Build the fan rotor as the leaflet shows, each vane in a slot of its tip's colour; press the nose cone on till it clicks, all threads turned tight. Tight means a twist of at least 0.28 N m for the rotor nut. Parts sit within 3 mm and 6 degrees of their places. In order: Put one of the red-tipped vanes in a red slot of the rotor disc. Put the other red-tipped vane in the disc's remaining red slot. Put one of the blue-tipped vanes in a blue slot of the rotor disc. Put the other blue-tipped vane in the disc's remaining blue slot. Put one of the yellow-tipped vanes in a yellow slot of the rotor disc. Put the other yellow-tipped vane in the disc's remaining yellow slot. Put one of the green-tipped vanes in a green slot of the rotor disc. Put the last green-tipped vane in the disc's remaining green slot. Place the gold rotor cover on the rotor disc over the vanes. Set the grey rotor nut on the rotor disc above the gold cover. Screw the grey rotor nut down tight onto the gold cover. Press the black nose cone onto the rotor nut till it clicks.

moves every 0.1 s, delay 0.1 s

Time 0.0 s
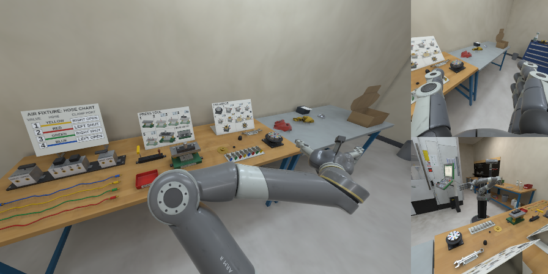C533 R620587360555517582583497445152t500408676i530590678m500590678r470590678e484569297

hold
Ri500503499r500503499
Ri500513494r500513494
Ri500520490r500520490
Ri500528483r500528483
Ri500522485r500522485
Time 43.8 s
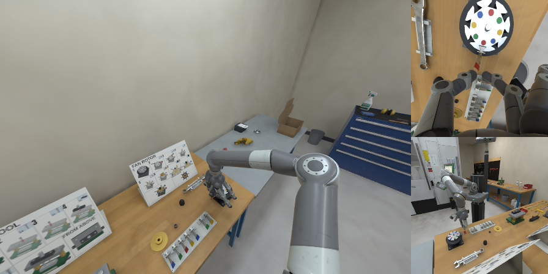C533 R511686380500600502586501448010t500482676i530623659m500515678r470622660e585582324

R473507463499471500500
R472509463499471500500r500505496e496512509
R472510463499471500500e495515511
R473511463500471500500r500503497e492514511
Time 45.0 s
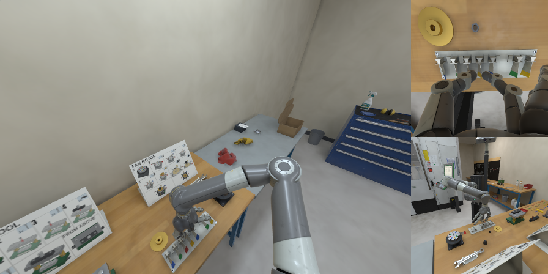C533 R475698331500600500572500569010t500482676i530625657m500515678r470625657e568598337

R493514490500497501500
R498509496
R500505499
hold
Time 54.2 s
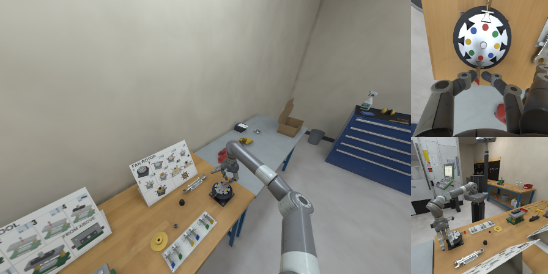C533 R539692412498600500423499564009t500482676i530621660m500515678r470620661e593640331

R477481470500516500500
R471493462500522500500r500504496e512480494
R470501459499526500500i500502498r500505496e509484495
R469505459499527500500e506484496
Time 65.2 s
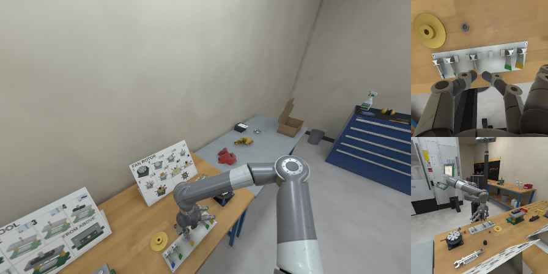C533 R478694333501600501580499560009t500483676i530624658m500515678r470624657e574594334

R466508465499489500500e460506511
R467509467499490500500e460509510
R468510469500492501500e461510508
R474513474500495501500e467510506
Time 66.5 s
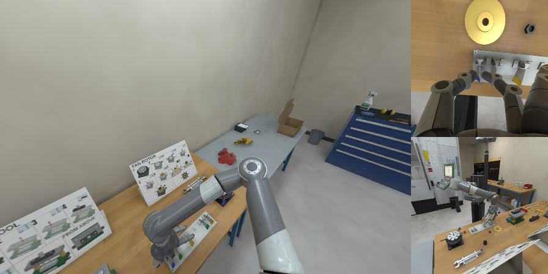C533 R457705311500600501566500575009t500483676i530624658m500515678r470624657e544602342

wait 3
R500504500
R500509500
R500513500
R500514500
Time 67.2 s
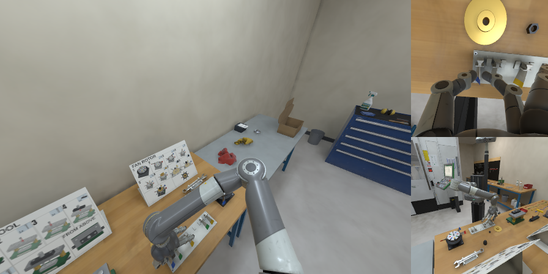C533 R457707311500600501566500575009t500483676i530624658m500515678r470624657e544603342

R500510500499500500500e500510502
R500505500e500506501
Re502503501
hold
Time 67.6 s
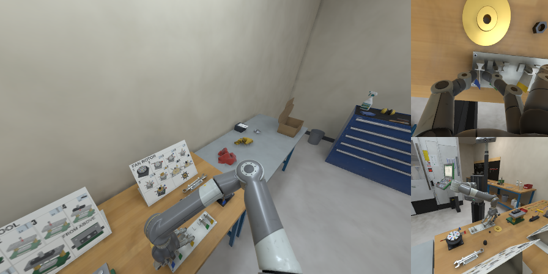C533 R457711311500600500566500575009t500483676i530624658m500515678r470624657e543606343

hold
Rt500505500m500495500
hold
hold
Rt500505500m500495500
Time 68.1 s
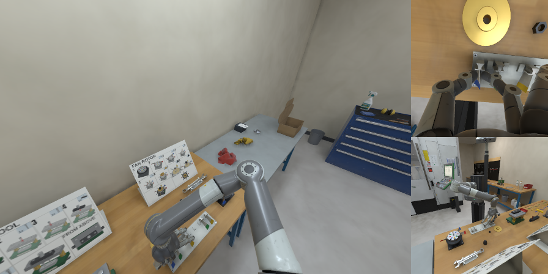C533 R457711311500600500566500575003t500485676i530624658m500512678r470624657e544607343

R501499500t500502499m500496498
R501498500t500508496i500498502m500487494r500495504
R500494500t500514493i500494505m500478488r500493506
R500487500t500516492i500490508m500476487r500493506
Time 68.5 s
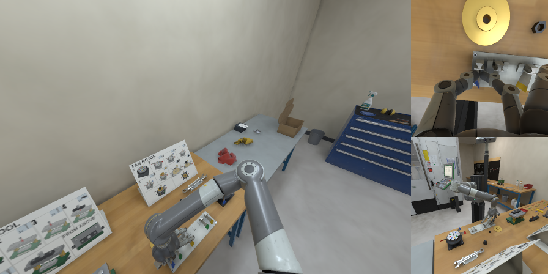C533 R457710311500600500566500575000t500487676i530624658m500510678r470624658e544606343

R503478504500501500500i500491507m500476488r500492506
R508469512500504500500i500492506r500492506e517479494
R515469521500510500500i500492505r500492506e525478492
R521478530500520500500i500492505r500492505e529480491
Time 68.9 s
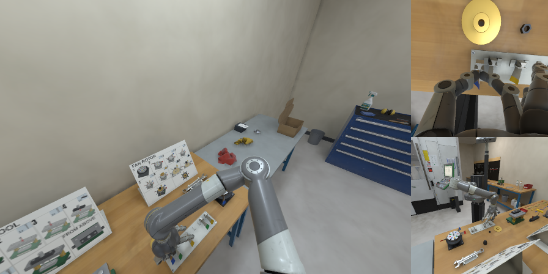C533 R458701314500600500569500573000t500488675i530614666m500509677r470614666e548599341

R522487534500528500500i500492505r500492505e528482490
R521492533500532500500i500492505r500493504e522481489
R520494530500533499500i500493504r500493504e518482490
R519495529500534499500e515483490
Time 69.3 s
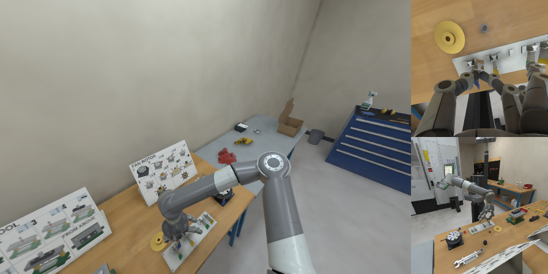C533 R467694327499600500591501541000t500488675i530604672m500509677r470605672e560590336

R519496528500534500500r500495502e513483489
R520496529501534500500i500498501r500496502e512483489
R520495529501534500500e510484489
R519496529500534500500i500498501r500496501
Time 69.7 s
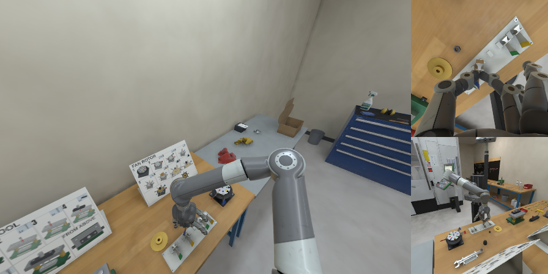C533 R476692340500600500599500489000t500488675i530599675m500509677r470598675e566583332

R519496529500533500500
R519495529501533499500e504485490
R519495529501534499500e504487491
R519496528500534500500
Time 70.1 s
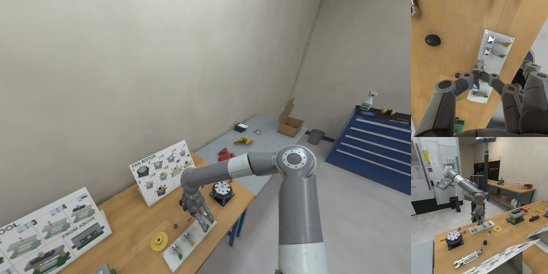C533 R485690353500600501580500440000t500488675i530598675m500509677r470594676e569577327

R519496529500534500500
R519495529501534500500
R519495529501534500500
R520496528500534499500e497495497
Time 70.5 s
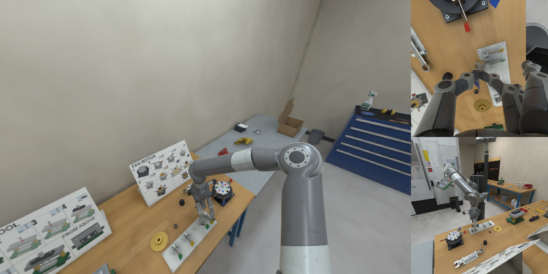C533 R493688366500600501538501408000t500488675i530598675m500509677r470594676e569571324

R520496529500534499500
R519496529501533500500
R519495528501533500500
R519495528501534500500
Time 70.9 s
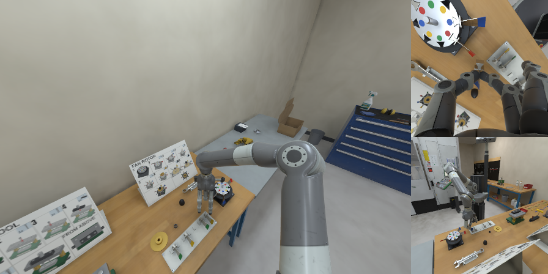C533 R502686379501600501486501401000t500488675i530598675m500509677r470594676e567569323

R519495529501534500500e499505505
R519496529500534499500e505512508
R521496529500534499500e508516509
R520496529501534500500e511519510
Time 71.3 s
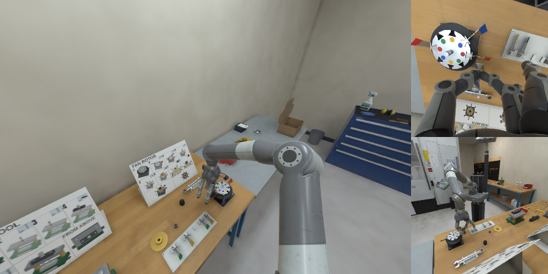C533 R509685391501600500443501418000t500488675i530598675m500509677r470594676e566571324

R519496529501534500500e511521510
R520496530500533500500e507521511
R521499532500530500500e502520511
R523504534501525500500e496520513
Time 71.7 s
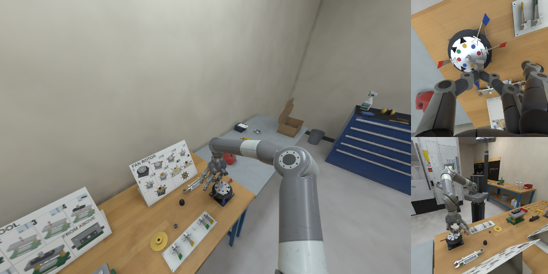C533 R519683405501600499407501464000t500488675i530598675m500509677r470594676e570580329

R520511529501518499500e494520512
R512517518500509499500
R504517508
R501511502501500500500
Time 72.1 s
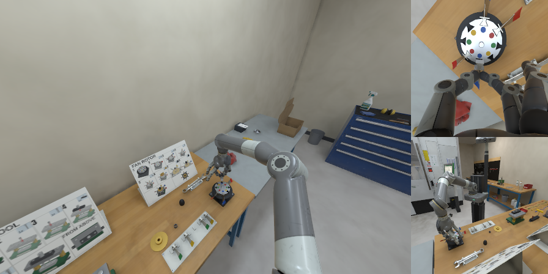C533 R527687417501600498400501492000t500488675i530598675m500509677r470594676e569589334

R500505500
hold
hold
hold
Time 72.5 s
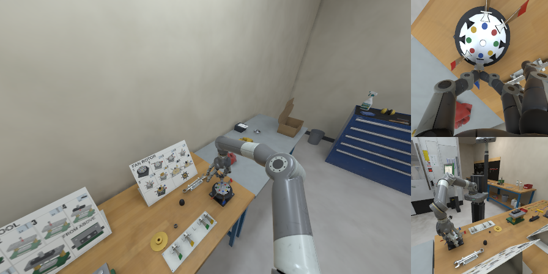C533 R527690418501600499400501492000t500488675i530598675m500509677r470594676e569591335

hold
hold
R500501500501500501500
R500503500502500501500
R500504500
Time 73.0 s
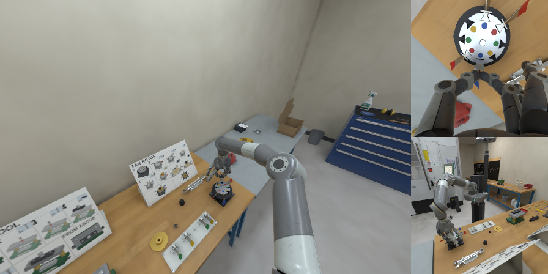C533 R527691418501600500400501492000t500488675i530598675m500509677r470594676e569591334

R500504500
R500505500
R500505500
R500505499
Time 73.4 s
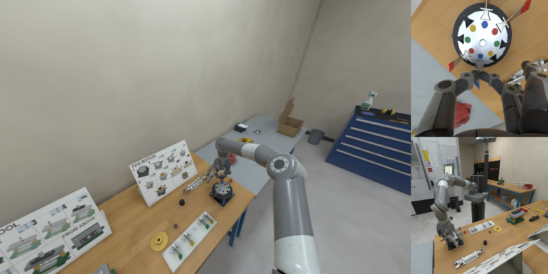C533 R527693418501600501400501492000t500488675i530598675m500509677r470594676e570591334

R500505499
R500505500
R500505500
R500505500
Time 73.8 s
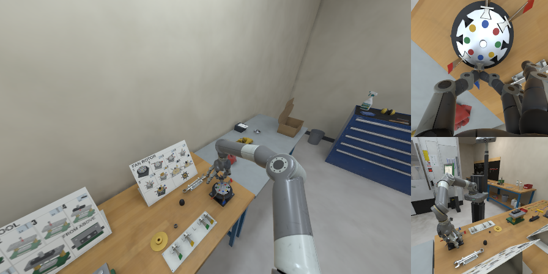C533 R527695418501600501400501492000t500488675i530598675m500509677r470594676e570592335

R500506499
R500506499
R500504500
hold
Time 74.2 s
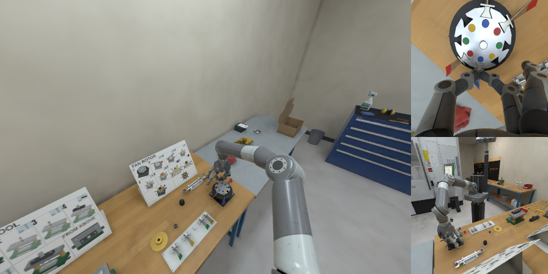C533 R527698418500600501400501492000t500488675i530598675m500509677r470594676e570593335

hold
hold
Rt500508497m500488495
Rt500500499m500499500
Rt500498500m500501500
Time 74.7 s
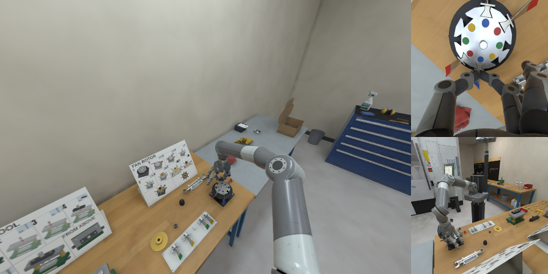C533 R527698418501600501400501492000t500488675i530598675m500509677r470594676e570594336

Rt500497500m500502500
hold
Ri500502499m500502500r500502499
Ri500503498r500504498
Ri500506497r500507497
